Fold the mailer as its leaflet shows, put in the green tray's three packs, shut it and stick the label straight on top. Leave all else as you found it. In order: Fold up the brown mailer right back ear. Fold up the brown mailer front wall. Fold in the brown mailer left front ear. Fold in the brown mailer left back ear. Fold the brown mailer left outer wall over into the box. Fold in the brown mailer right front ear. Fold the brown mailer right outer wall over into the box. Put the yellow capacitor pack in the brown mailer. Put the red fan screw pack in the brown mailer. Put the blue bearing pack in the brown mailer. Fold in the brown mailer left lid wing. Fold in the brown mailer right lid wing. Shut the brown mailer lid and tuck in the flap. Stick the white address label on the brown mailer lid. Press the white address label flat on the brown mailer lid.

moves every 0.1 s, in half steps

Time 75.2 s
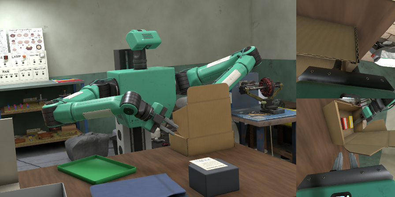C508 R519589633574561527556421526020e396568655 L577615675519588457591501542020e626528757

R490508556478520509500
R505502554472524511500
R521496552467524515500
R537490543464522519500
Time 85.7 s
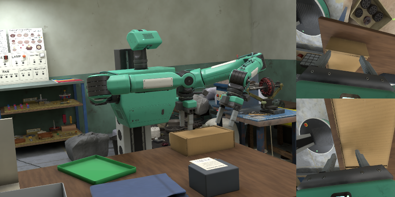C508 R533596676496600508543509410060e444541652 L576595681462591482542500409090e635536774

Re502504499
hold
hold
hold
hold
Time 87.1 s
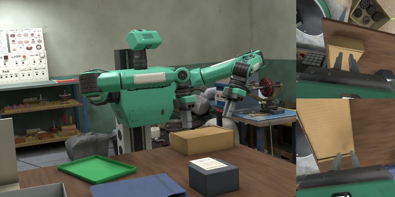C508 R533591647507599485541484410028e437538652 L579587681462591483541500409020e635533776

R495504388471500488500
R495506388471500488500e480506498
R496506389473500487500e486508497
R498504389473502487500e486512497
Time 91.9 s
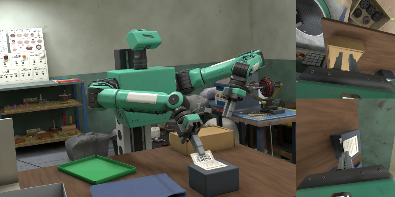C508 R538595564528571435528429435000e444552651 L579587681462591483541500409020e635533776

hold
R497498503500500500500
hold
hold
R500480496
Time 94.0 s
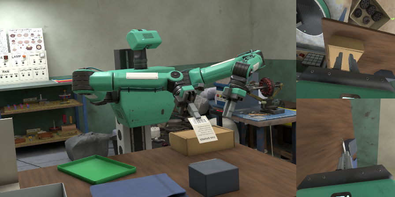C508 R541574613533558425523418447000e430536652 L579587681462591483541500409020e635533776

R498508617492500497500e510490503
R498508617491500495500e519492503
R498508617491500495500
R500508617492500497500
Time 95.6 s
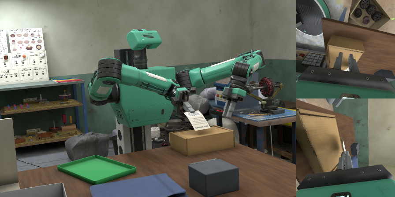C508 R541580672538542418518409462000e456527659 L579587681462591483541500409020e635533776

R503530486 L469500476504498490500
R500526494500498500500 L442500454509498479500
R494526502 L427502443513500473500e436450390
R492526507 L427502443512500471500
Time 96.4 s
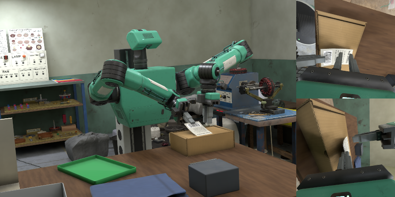C508 R541592673539542418518409462000e460529659 L554589661495600498543500410020e609518740

R494516507 L454532467507500484500
L476546484503500490500e464516459
L494540496e485514480
R501498502 L498526501
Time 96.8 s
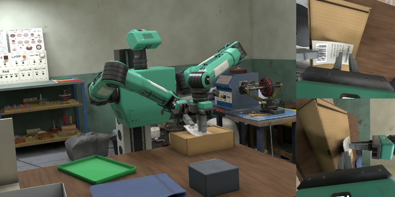C508 R540594673539542418518409462000e461530659 L550597657501600500543500410020e600520731

L499516503
L499514503
L501508502
hold
hold
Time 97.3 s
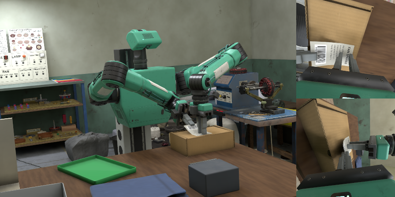C508 R540594673539542418518409462000e461530659 L549599657501600500543500410020e600521730

R498498501502500499514
hold
hold
hold
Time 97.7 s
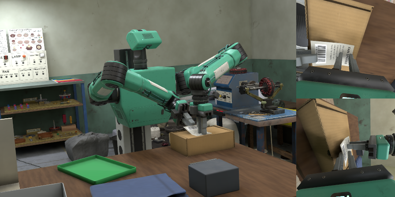C508 R540594673539543418518410461014e460530659 L549599657500600500543500410019e600521730

hold
hold
R493498516e510484509
R484494535e525464524
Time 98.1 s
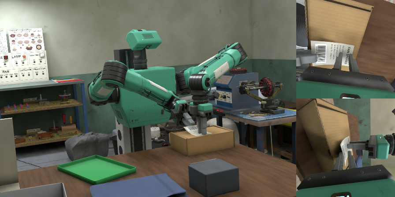C508 R540594673539543418518410461014e461529660 L549599657501600500543499410019e600521730

R477490550e530450531
R475490556e534450536
R463486532506500504500e493460516 L501496502
R446476494519500510500e421470487 L501482502
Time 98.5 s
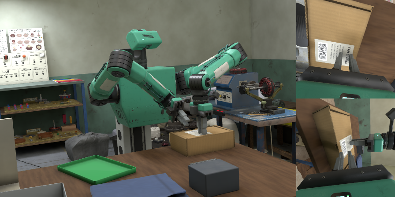C508 R534592683539544419519410460014e465519665 L550599657500600500543499410020e600521730

R430468466529502514500e362474468 L492470512
R422464458532500515500e339492465 L478470535
R423464460532500515500e338506473 L471482555
R427464459532500515500e342506489 L470498564503500501500
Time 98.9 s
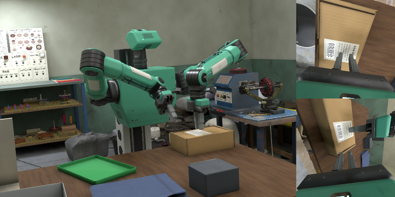C508 R519585675533564431527424442014e435516659 L546594663501600500543499410020e601517734

R429464460532500515500 L478512552505500502500
R428464460532500515500 L488520529
R442470470524500512500 L496522510
R471486486513500505500 L497524503
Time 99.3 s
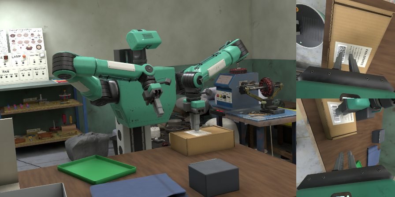C508 R505579668526581447534441427014e407518661 L543598670500600502543502410020e603517735

L501518502495500498500
L503508501487500495500e498488505
L503504503484500493500
R501498502
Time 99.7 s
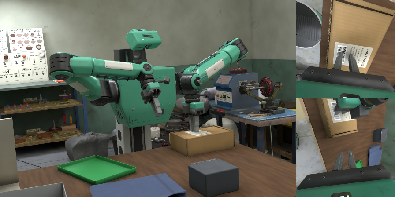C508 R504578667525582448535443426014e406518661 L543599670503600494543494410019e603516736

L503494501500500500500
L503476501507500501500
R501498502 L501468502
L499478503503500501500
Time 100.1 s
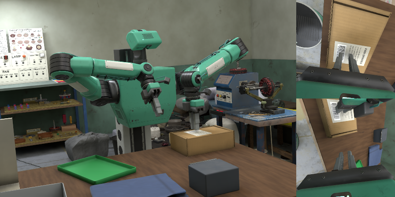C508 R504578667525582448535443426014e406518661 L543596670502600497543496410020e603515736

L499492503
hold
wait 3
R501498502
hold
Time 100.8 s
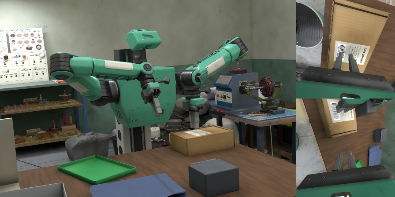C508 R504578667525582448535442426014e406518661 L543595670502600497543496410020e603515736

hold
hold
R502500504500500500540 L527476513500500500540
R502500504500500500540 L552452522503500501540e530484542
R502498504499500503540 L566440525503500501540e536482552
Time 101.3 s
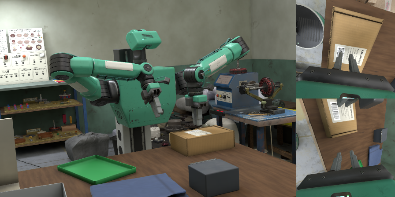C508 R505578667525582449535443426037e406518661 L548591672502600498543497410020e606513741

R501496502498500501540 L566440525503500501540e535488548
R501498502500500500525 L564442524503500501540e535492548
L561446523503500501540e529492544
L538466515503500501540
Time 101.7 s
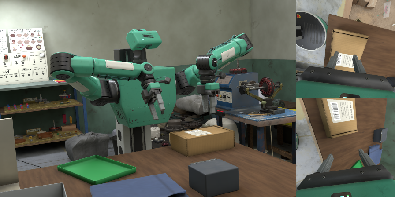C508 R505578667525582448535443426081e407518661 L560580676501600499543499410045e613510752

L514486507502500499524
hold
hold
hold
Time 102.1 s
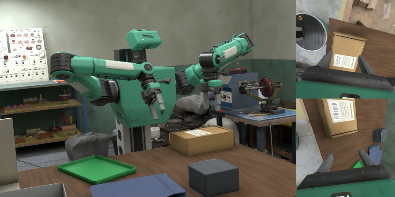C508 R505578667525582448535443426081e407518661 L563577677501600500543500410080e614510753

R499498503
hold
hold
hold
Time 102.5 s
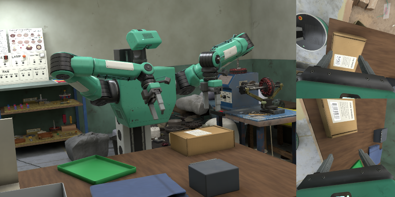C508 R505578667525582448535443426081e407518661 L563577677501600500543500410080e614510753

hold
hold
hold
hold
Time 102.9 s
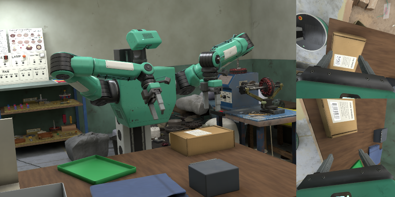C508 R505578667525582448535443426081e407518661 L563577677501600500543500410080e614510753

done
